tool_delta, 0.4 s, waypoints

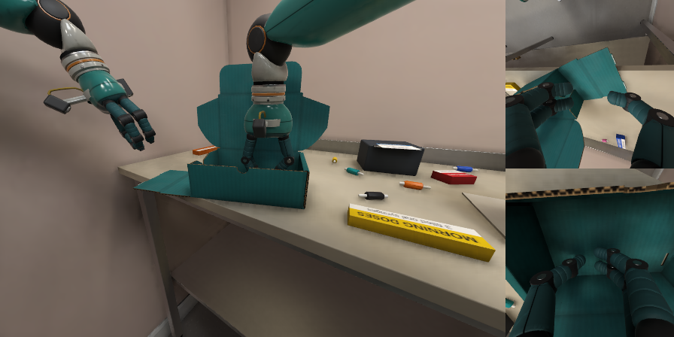R 31 130 345, 2 99 12, -98 -1 21, 12, tips 0 -15 146, 12 14 147, -12 14 146. L -230 72 353, 43 90 4, -66 28 70, 45, tips 0 32 131, 12 -29 130, -12 -29 130. Base. Head 22 19. Camera 160, 0 32 95, 100 0 0

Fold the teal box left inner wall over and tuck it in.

R503499500500500500501t500500500i500500500m500500500 L507501498499502477499t500499498i500500501m500499501 B500500500 E499500
